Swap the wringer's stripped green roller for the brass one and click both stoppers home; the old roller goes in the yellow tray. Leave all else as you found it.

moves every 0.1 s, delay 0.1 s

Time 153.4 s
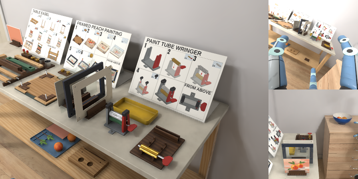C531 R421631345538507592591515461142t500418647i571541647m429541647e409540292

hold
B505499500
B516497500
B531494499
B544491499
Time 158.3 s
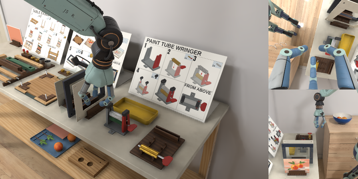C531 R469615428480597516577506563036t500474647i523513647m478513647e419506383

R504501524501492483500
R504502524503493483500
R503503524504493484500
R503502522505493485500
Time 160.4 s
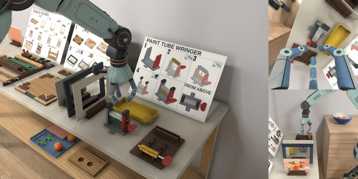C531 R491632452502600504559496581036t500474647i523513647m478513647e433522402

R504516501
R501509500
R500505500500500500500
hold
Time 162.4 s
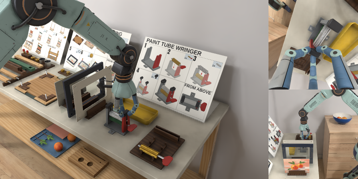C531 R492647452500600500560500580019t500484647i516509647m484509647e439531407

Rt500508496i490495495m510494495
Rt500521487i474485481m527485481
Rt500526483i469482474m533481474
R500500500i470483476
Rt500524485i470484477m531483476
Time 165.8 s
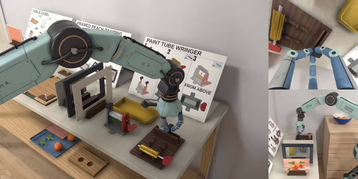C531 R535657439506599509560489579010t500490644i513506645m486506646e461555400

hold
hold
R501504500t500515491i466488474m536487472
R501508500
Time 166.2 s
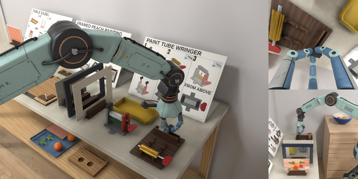C531 R535658439506599509560489579010t500490644i513506645m486506646e461555400

R500508500
R500506500t500511494i473490482m528487481
R500504500t500504498i490497495m511496495
R500502500t500499500i501500500m499501500
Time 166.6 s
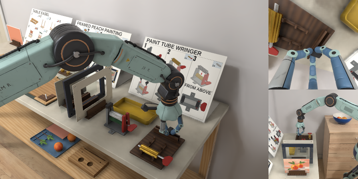C531 R535661439506599509560489579011t500490645i513506645m486506646e461557400

Rt500497500i502501500m498502500
Rt500495500i504502500m497503500
Rt500487501i508506500m492506500
Ri508507500m493506500
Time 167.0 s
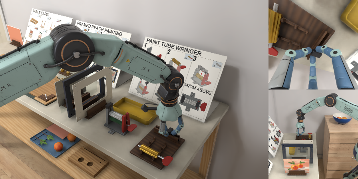C531 R535661439506599509560489579019t500485645i517508646m482509646e462558400

Rt500492501i505504501m496503500
Rt500497501i501502501
R500499500
R500493500m501500500
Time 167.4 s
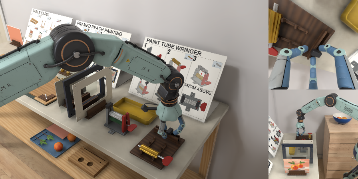C531 R535661439506599509560489579036t500475646i523513647m477513646e462558400

R499485500
R496479501
R491476504500500501500
R478476510499500501500
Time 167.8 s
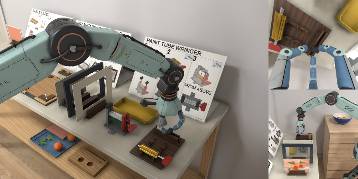C531 R534654439506599509560489579035t500474647i522513647m478513646e460554400

R464477516498500501500
R457479519498500502500
R455483520498500502500
R454486520498500502500
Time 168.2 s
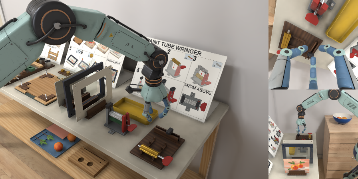C531 R518644446505600506560492579035t500474647i522513647m478513646e451541402

R454487520497499502500
R454488520497499502500
R454490521498500502500
R454492520498500502500
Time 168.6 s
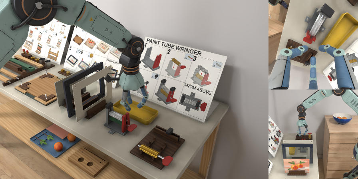C531 R498639455503600503560496580035t500474647i522513647m478513646e440531406

R454494520498500502500
R459498518498500502500
R466502515499500502500
R480507509499500502500
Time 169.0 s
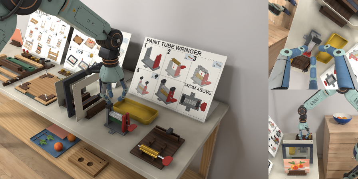C531 R479637463501600500560499580035t500474647i522513647m478513646e430525409

R492510504
R498508501
hold
R500501500
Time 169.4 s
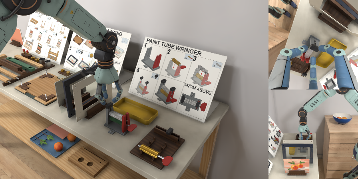C531 R475640465500600499560501580035t500474647i522513647m478513646e429526411

hold
hold
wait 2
R500507500500499500500
R501514500
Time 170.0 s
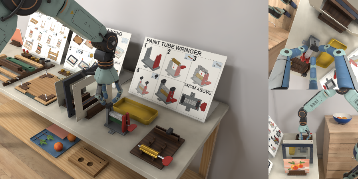C531 R475640465500600499560501580035t500474647i522513647m478513646e429526411

R501515500
R501512500t500505500i496497500m504498500
R500509500
Rt500505500i495497500
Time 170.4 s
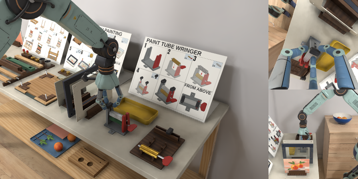C531 R475646465500600499559501581033t500475647i522513647m478512646e431529413

R500501500t500505500i495497500m504498500
Rt500505500i495497500m504498500
Rt500505500i495497500m504498500
Rt500505500i499500499m504498500
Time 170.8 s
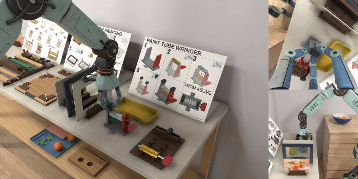C531 R475647465500600499559501581021t500482647i516509647m483510646e431529413

Rt500506497i491495495m507496496
Rt500520488i474485482m524486484
Rt500526483i467481474m531482475
Ri468482475m530483477
Rt500527482i465481471m533482473
